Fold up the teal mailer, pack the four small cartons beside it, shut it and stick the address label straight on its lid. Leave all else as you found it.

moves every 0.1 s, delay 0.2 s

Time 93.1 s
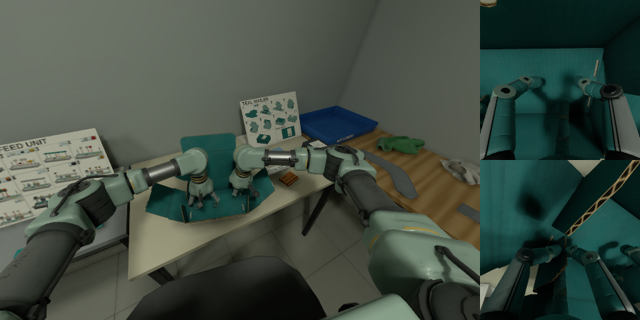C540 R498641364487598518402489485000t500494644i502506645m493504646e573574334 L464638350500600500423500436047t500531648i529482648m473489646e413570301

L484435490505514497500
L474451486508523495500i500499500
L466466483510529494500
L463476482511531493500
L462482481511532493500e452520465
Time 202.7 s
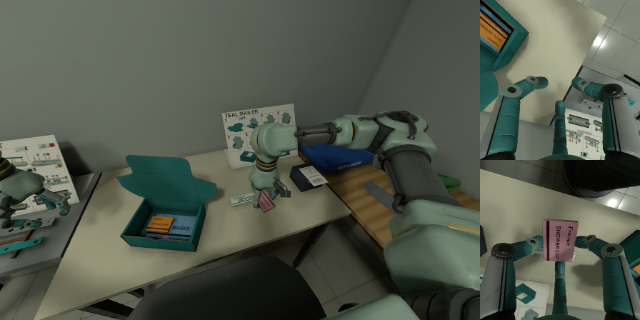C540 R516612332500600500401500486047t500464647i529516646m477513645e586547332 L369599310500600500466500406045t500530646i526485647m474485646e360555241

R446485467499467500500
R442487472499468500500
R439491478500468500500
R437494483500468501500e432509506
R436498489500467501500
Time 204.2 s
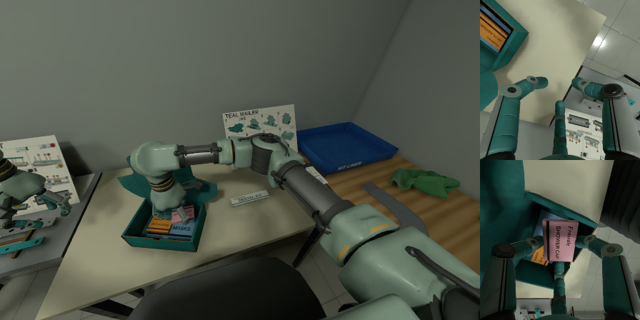C540 R447621322501600499488499401047t500464646i529516646m476512646e517566330 L369600310500600500466500406045t500530646i526485647m474485646e361555241

R500501501
hold
hold
R501505501500511500500
R500511502500522500500
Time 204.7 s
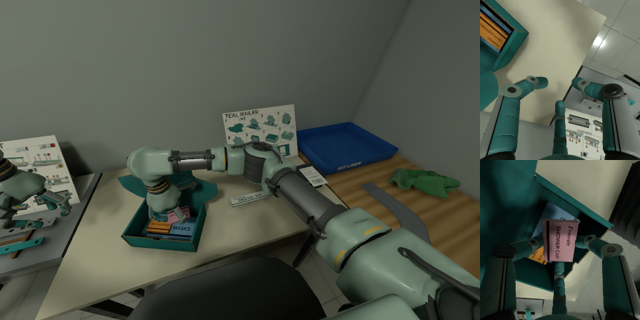C540 R445623323500600500493500400047t500464646i529516646m476512646e515568329 L369600310500600500466500406045t500530646i526485647m474485646e360555241

R501516504500530500500
R501518505500533500500
R501523505500532500500t501516495m504499499
R501528504500529500500
R501534502500521500500
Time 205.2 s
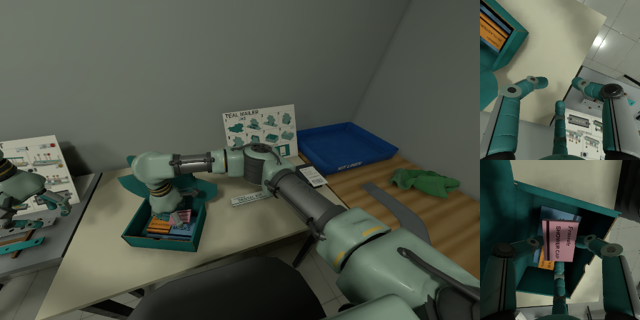C540 R445629324500600500459500409047t500465646i529516646m476512646e515570329 L369600310500600500466500406045t500530646i526485647m474485646e361555241

R501538500
R501534500
R501527499
R502516499
R502508499
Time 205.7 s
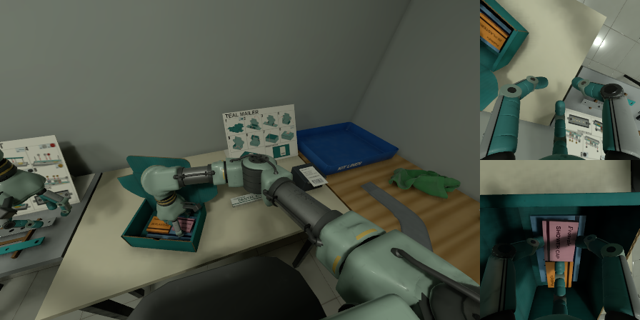C540 R445643325501600499443500418047t500465646i529517646m477513646e515578326 L369600310500600500466500406045t500530646i526485647m474485646e361555241

hold
hold
R501499499
hold
hold
Rt500493500i505502500m495503500
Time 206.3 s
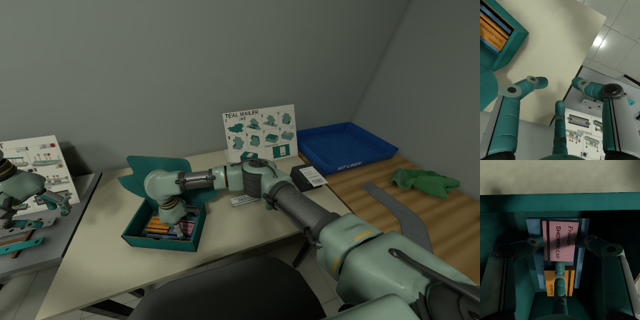C540 R445645325500600499443500418047t500465646i529517646m477513646e515580326 L369600310500600500466500406045t500530646i526485647m474485646e361555241

Rt500491500i506503500m496502499
Rt500490500
Rt500491500i506504500m496502500
Rt500498500i503502500m498501501
Rt500502500i501501500
Rt500504500i499500500
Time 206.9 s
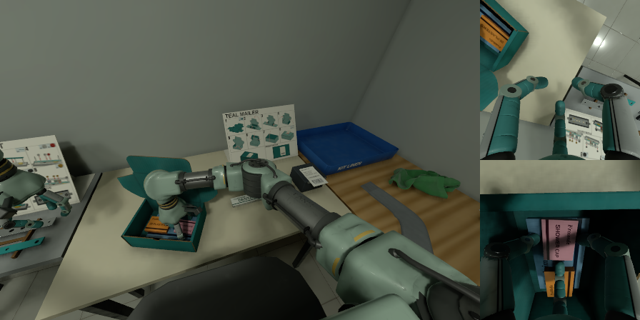C540 R445645325500600499443500418061t500455646i535519646m473515645e515580326 L369600310500600500466500406045t500530646i526485647m474485646e361555241

hold
Rm501500500
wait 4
R502499500
hold
hold
hold
R501496499
R501492499
R501486499
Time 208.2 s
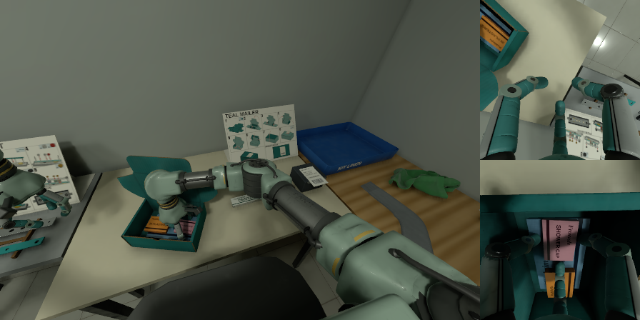C540 R445645325500600499443500418061t500457646i536521646m473515646e515580326 L369600310500600500466500406045t500530646i526485647m474485646e361555241

R501479499
R502469499
R502459500e499477506
R502452499
R501451499
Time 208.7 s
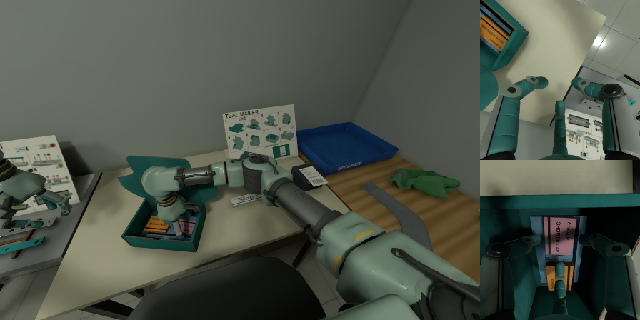C540 R445638325500600499443500418061t500457646i536521646m473515646e515574328 L369600310500600500466500406045t500530646i526485647m474485646e361555241

R501463499
R501478499
hold
hold
hold
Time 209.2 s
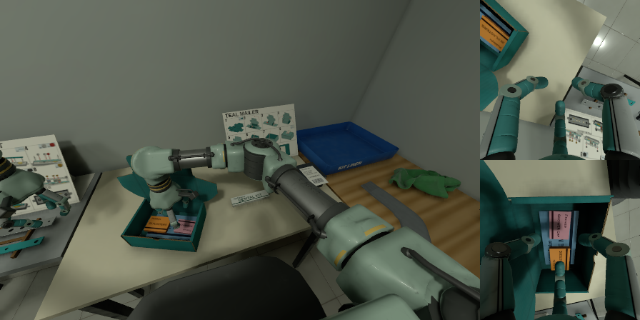C540 R445624325500600500443500418061t500457646i536521646m473515646e515565330 L369600310500600500466500406045t500530646i526485647m474485646e361555241

hold
R509484482500495500500t500494500i506504500m485509500
R518470465500490500500t500493500i507504500
R536463457500485501500m486508500
R553466459500483500500m494504500
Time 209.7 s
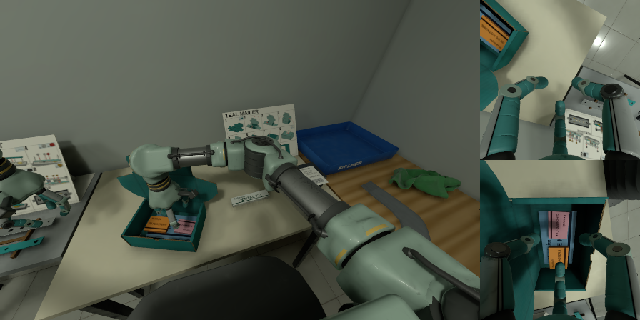C540 R446620321500600499446500416074t500453646i540523646m463521646e517562330 L369600310500600500466500406045t500530646i526485647m474485646e361555241

R568473469500483500500
R577479479500482500500e559488516
R581485491499482499500
R582488501499482499500
R581492512499482499500
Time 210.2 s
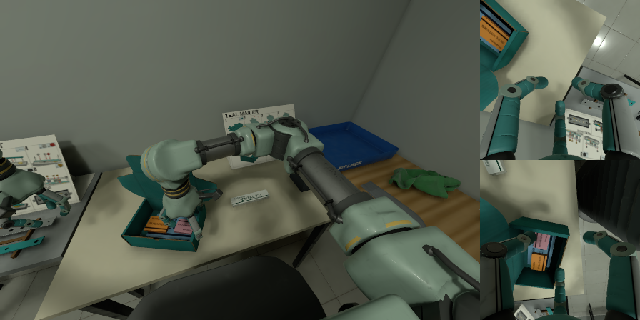C540 R470610310499600500467500406083t500450646i543524646m457525646e536554337 L369600310500600500466500406045t500530646i526485647m474485646e360555241

R579495521500481499500e583510501
R575499533500481499500
R569503543500481499500
R559508554500481499500
R548513562500481500500
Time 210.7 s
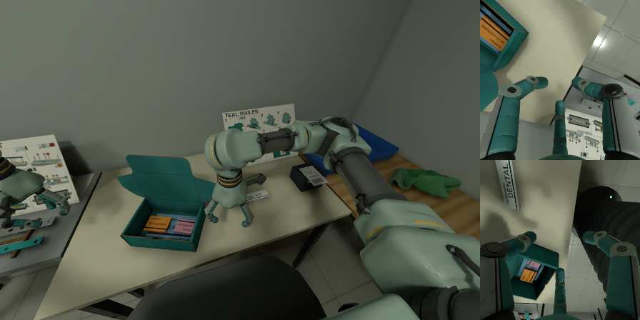C540 R500608320500600500492500400083t500450646i543524646m457525646e567556338 L369599310500600500466500406045t500530646i526485647m474485646e360555241

R535520568500480500500
R523526571501480500500e513542490
R509534569501479499500
R499539564501481499500
R495532545501486499500
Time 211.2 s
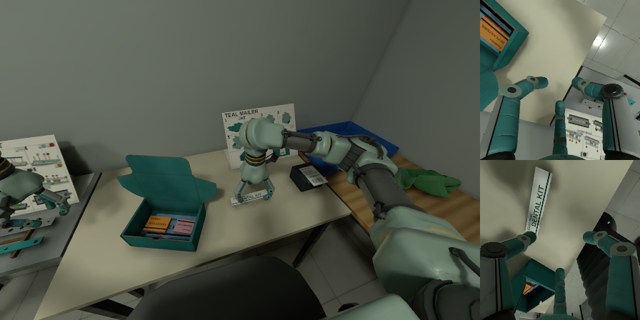C540 R512616346500600499518499402083t500450646i543524646m457525646e580570333 L369599310500600500466500406045t500530646i526485647m474485646e360555241

R496519524501492500500
L501498499
hold
hold
hold
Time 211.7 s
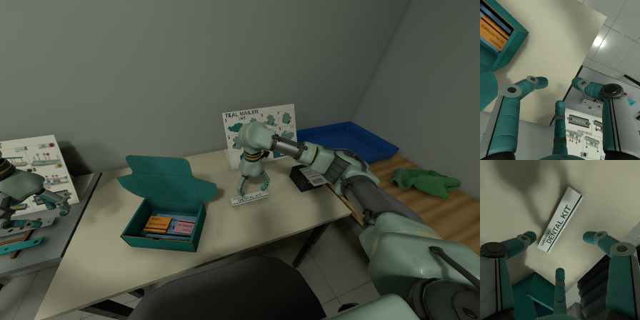C540 R511624357500600499530499405083t500450646i543524646m457525646e575578332 L369600310500600500466500406045t500530646i526485647m474485646e360555241

hold
hold
R500499500
hold
hold
hold
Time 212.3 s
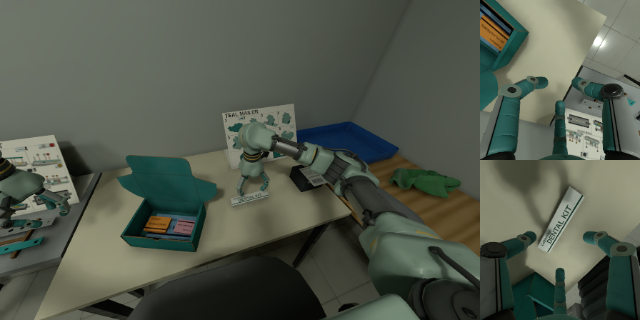C540 R511625358500600500530500405083t500450646i543524646m457525646e575579332 L369600310500600500466500406045t500530646i526485647m474485646e360555241

R502521499
R503543499
R504558498
R503557498e494547482
R503546499
R502534498
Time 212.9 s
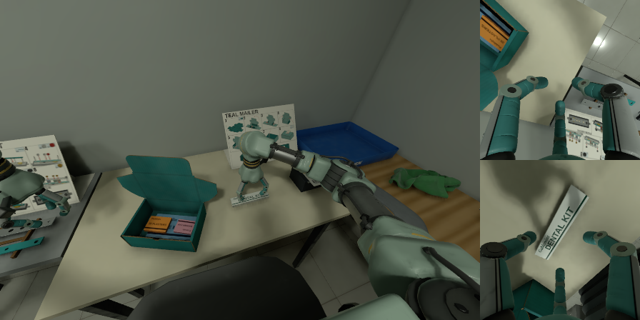C540 R511637358500600499530499405083t500450646i543524646m457525646e575590329 L369600310500600500466500406045t500530646i526485647m474485646e360555241

R502520499
hold
hold
hold
hold
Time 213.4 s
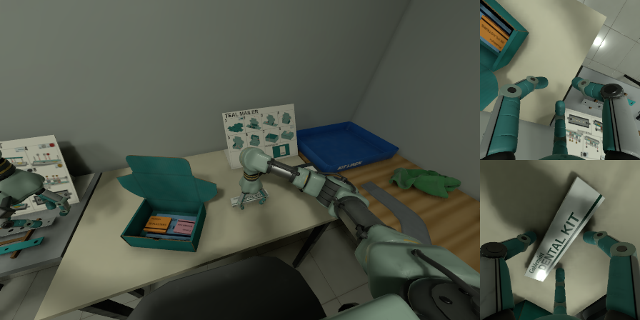C540 R511648358500600500530500405083t500450646i543524646m457525646e574597325 L369600310500600500466500406045t500530646i526485647m474485646e360555241

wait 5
R502498499t500505500i496498500m504497500
hold
Rt500505500i496498500m504497500
R501499499t500505500i496498500m504498500
Rt500505500i496498500m504498500
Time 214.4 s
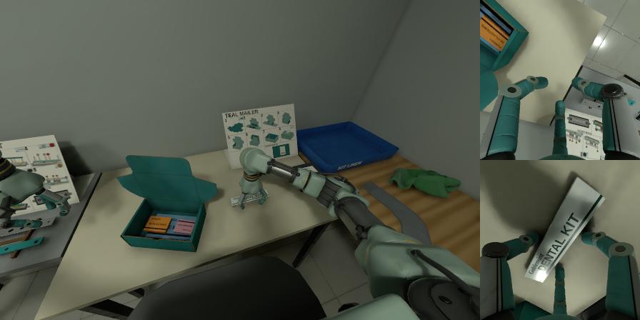C540 R511648358500600500530500405074t500455646i539523646m461522646e574597325 L369600310500600500466500406045t500530646i526485647m474485646e360555241

Rt500505500i496498500m504498500
Rt500505500i496498500m504498500
Rt500505500i496498500m504498500
Rt500505500i496498500m504498500
Rt500505500i496497500m504498500
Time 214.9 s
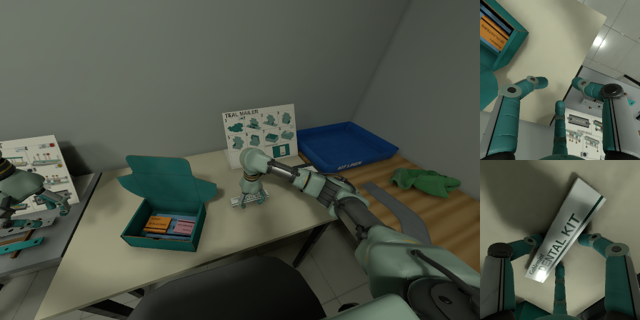C540 R511648358500600500530500405062t500462646i534520646m466520646e574597325 L369600310500600500466500406045t500530646i526485647m474485646e360555241

Rt500505500i496497500m504498500
Rt500499500i496497500m504497500
Rt500499500i501500500m504497500
Rm504497500
Rm504497500
Rt500506498i493496498m505496498
Rt500511497i486492496m511493496
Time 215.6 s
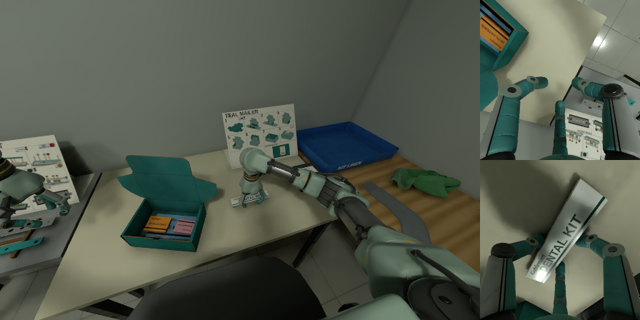C540 R511648358500600500530500405055t500463647i532518647m472517647e574597325 L369600310500600500466500406045t500530646i526485647m474485646e360555241

Rt500515495i481489493m515490493
Rt500515496i487491496
Rt500517495i493491497m508490496
Rt500516495i499491499m503490498
Rt500515496i494492497m506491497
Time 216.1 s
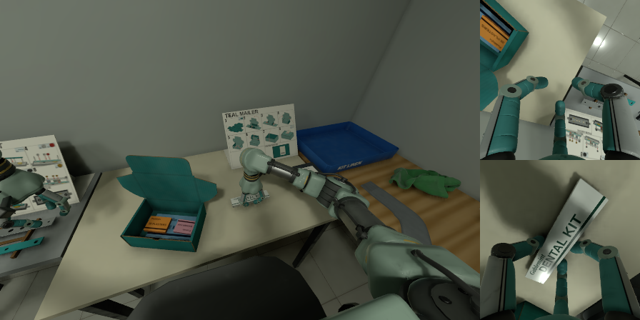C540 R511648358500600500530500405038t500465646i518515643m483515643e574597325 L369600310500600500466500406045t500530646i526485647m474485646e360555241

hold
hold
R501480499
R502462499
R504446498
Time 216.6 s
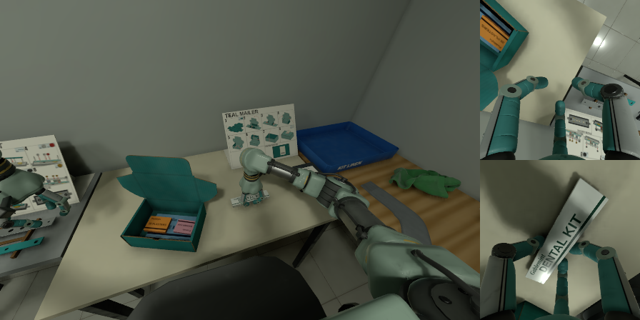C540 R511648357500600500530500405036t500465646i515515643m485515643e574596326 L369600310500600500466500406045t500530646i526485647m474485646e360555241

R508442495
R517443487500502500500
R526445477500503500500
R529447466499505500500
R525449458499505500500
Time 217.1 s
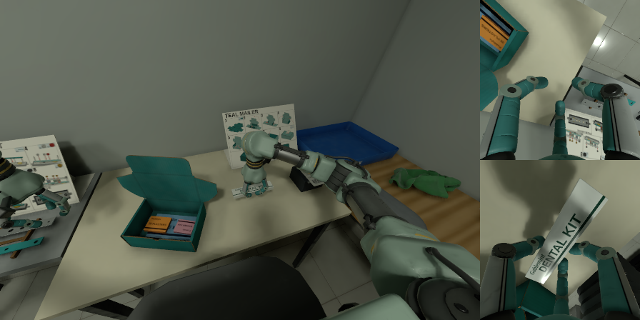C540 R515627355500600501529501404036t500465647i515515643m485515643e581580330 L369600310500600500466500406045t500530646i526485647m474485646e360555241

R513451451499506500500
R501454447499506500500e507459504
R487459446499506500500e489461509
R475464447499506499500e475463513
R462471450499506499500 Le501503504
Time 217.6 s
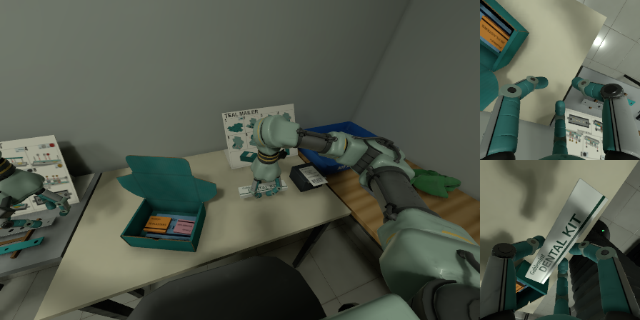C540 R519608337499600501522501402036t500465647i515515643m485515643e588563331 L369599310500600500466500406045t500530646i526485647m474485646e360555241

R452476455499505500500
R444485461499505500500
R439490468499506500500
R436496476500506500500
R434502482500506500500e426497505
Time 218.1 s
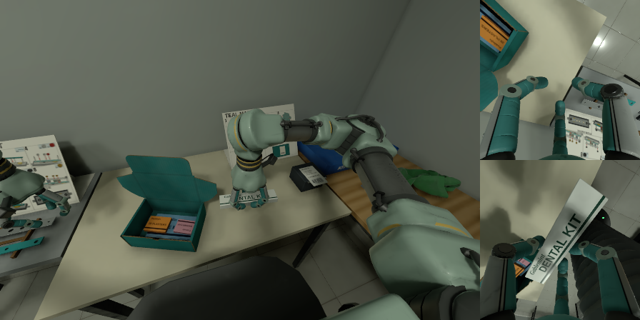C540 R501599320500600500514500401036t500465647i515515643m485515643e568551337 L369600310500600500466500406045t500530646i526485647m474485646e360555241

R433507487500506501500e428508501
R432512492500506501500
R433515497500506501500
R433519501500506501500
R435522505500506501500
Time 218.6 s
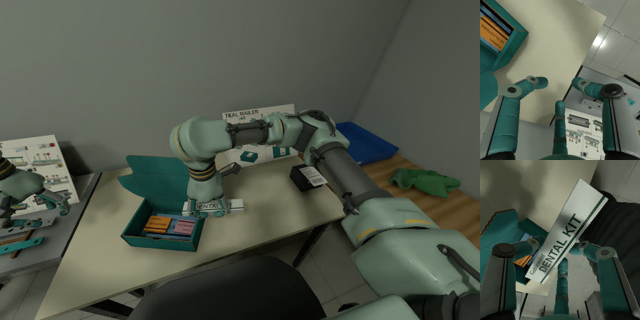C540 R477602315501600500507500400036t500465647i515515643m485515643e546551338 L369600310500600500466500406045t500530646i526485647m474485646e360555241

R436525509501506501500
R438528512501506501500
R440531515501506501500e445534476
R443533517501506501500
R448534518501505501500
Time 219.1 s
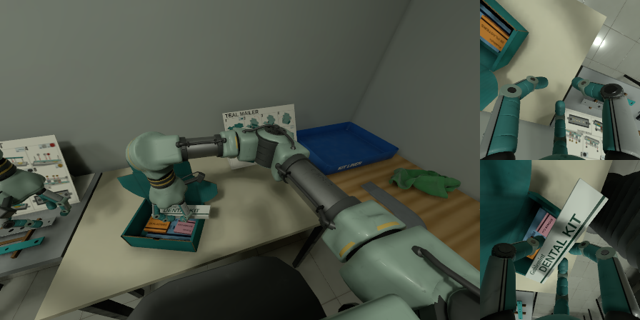C540 R449613318501600499498499400036t500465647i515515643m485515643e518560331 L369600310500600500466500406045t500530646i526485647m474485646e361555241

R464526514501504501500
R480515508
hold
hold
R502499500
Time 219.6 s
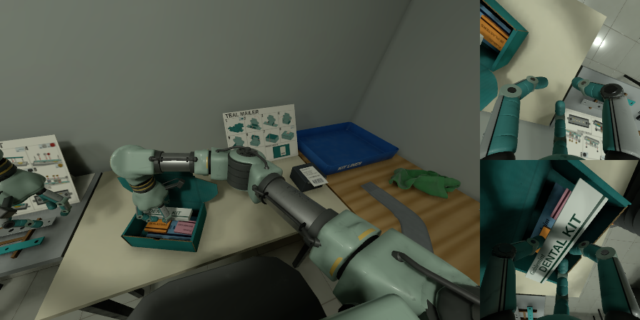C540 R435623323501600500493500400036t500465647i515515643m485515643e505569323 L369600310500600500466500406045t500530646i526485647m474485646e361555241

hold
hold
hold
R501513499
R502528499
R502541499
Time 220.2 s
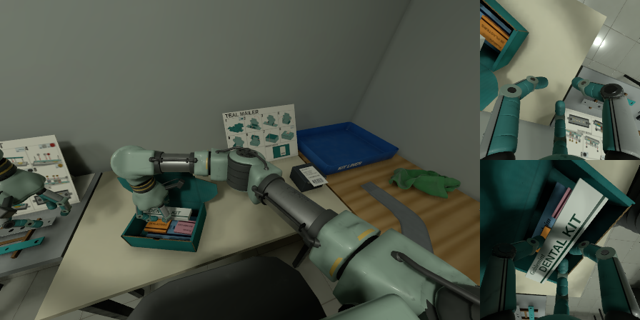C540 R435623323500600500493500400036t500465647i515515643m485515643e505569323 L369600310500600500466500406045t500530646i526485647m474485646e361555241

R502544499
R501538499
R501529499
R501517499
hold
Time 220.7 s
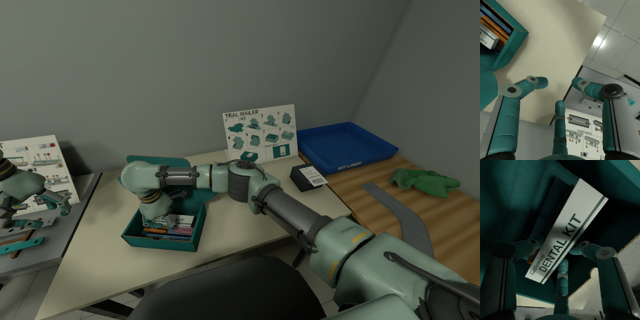C540 R435638323500600500493500400036t500465647i515515643m485515643e505580320 L369600310500600500466500406045t500530646i526485647m474485646e361555241

hold
hold
hold
Ri496494498m505494498
Rt500510497i502497500m499497500
Rt500500499i512504502m488503502
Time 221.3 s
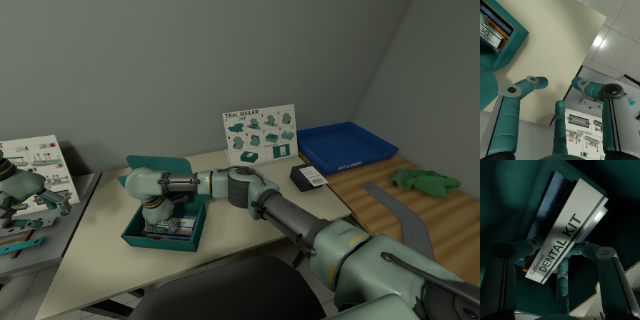C540 R435641323500600500493500400036t500465647i515515643m485515643e505582320 L369600310500600500466500406045t500530646i526485647m474485646e361555241

Rt500493500i520508503m479505503
Rt500492500i520508503m478506503
Rt500492501i517504502m483505502
Rt500497500i507500500m494502500
Ri502499500
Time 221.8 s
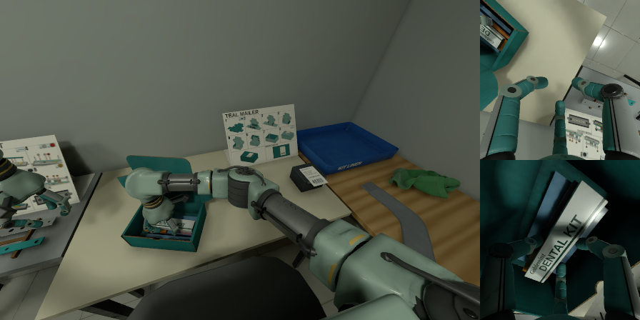C540 R435641323500600500493500400065t500458646i534523646m466520646e505582320 L369600310500600500466500406045t500530646i526485647m474485646e361555241

Ri499499500
Rm501500500
hold
R502497499
R502494499
R502484499
R501472499
R501456499
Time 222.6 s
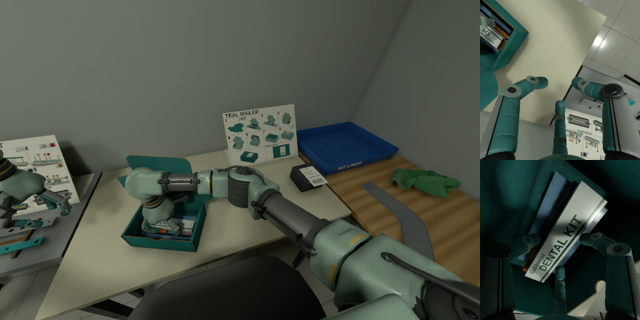C540 R435641323500600500493500400070t500457646i538522647m463522646e505581320 L369600310500600500466500406045t500530646i526485647m474485646e361555241

R501447499
R502456499
R502473499
hold
hold
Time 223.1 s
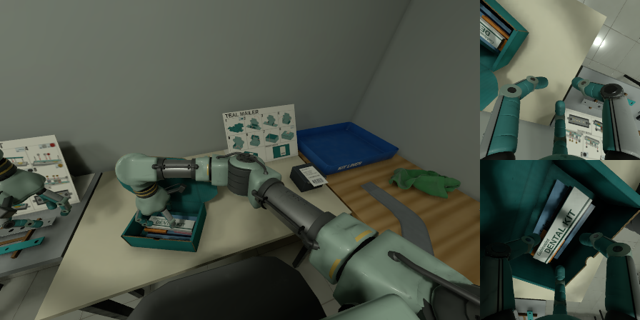C540 R435625323500600500493500400070t500457646i537522647m463522646e505570323 L369600310500600500466500406045t500530646i526485647m474485646e361555241

hold
R501498499
R501496499t500504500i496498500m503498500
R501484499t500512500i490494500m510494500
R501472499t500512500i490494500m510494500
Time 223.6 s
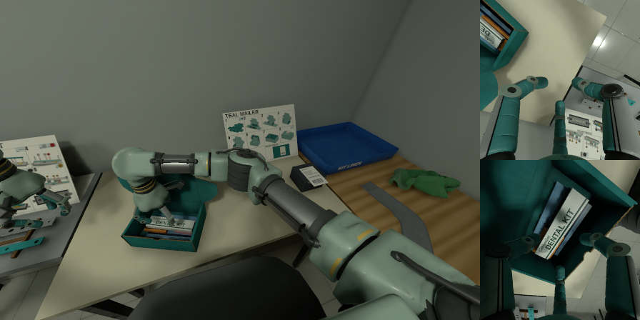C540 R435624323500600500493500400070t500457646i537522647m463522646e505570323 L369600310500600500466500406045t500530646i526485647m474485646e361555241

R501472499t500502500i497498500m503498500
Rt500506499i491495498m508495498
Rt500502500i498499500m502499500
Rt500508498i492495497m508496498
Rt500500501i501500501m500500501
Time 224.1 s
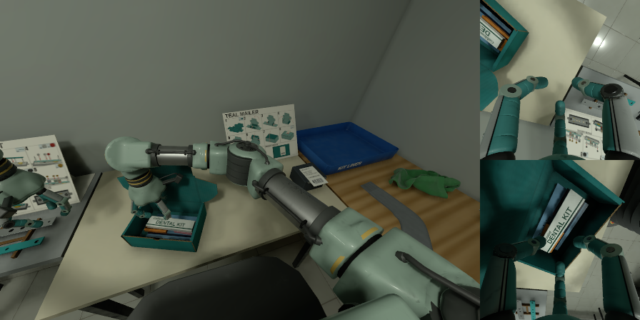C540 R434616323500600500493500400044t500469646i525515646m474515646e505564324 L369600310500600500466500406045t500530646i526485647m474485646e361555241

Rt500503499i495497499m505497499
Rt500498501i503502501m498501501
Rm498501501 B498504498
Ri503502501 B495512494
B492521488
B489529484
